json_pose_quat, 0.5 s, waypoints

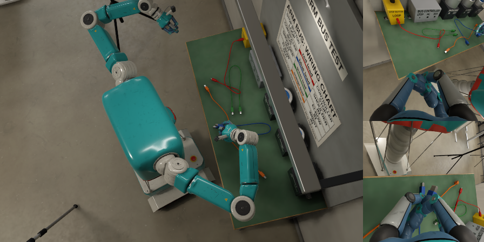R 330 -167 79, -27 64 -72, 86 49 11, 8, tips 0 9 112, -17 0 75, 0 30 125, 12 0 97. L 387 364 186, 43 -60 -68, 2 -74 67, 22, tips 0 -6 112, -17 0 76, 0 -41 123, 12 0 97. Base. Camera 100 -621 1577, 5 36 -93, 88 -45 -12
{"right": {"position": [0.330, -0.167, 0.079], "rotation": [0.294, -0.448, -0.812, -0.231], "gripper": 0.008, "thumb": [0.000, 0.009, 0.112], "index": [-0.017, 0.000, 0.075], "middle": [0.000, 0.030, 0.125], "ring": [0.012, 0.000, 0.097]}, "left": {"position": [0.387, 0.364, 0.186], "rotation": [0.350, 0.911, 0.087, 0.200], "gripper": 0.022, "thumb": [0.000, -0.006, 0.112], "index": [-0.017, 0.000, 0.076], "middle": [0.000, -0.041, 0.123], "ring": [0.012, 0.000, 0.097]}, "base": [0.000, 0.000, 0.000]}

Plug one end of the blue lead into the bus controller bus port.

{"right": {"position": [0.382, -0.143, 0.146], "rotation": [0.422, -0.585, -0.618, -0.312], "gripper": 0.000, "thumb": [0.000, 0.022, 0.096], "index": [-0.017, 0.000, 0.080], "middle": [0.000, 0.026, 0.124], "ring": [0.014, 0.000, 0.097]}, "left": {"gripper": 0.006, "thumb": [0.000, -0.018, 0.098], "index": [-0.017, 0.000, 0.080], "middle": [0.000, -0.042, 0.123], "ring": [0.014, 0.000, 0.097]}, "base": [0.000, 0.000, 0.001]}
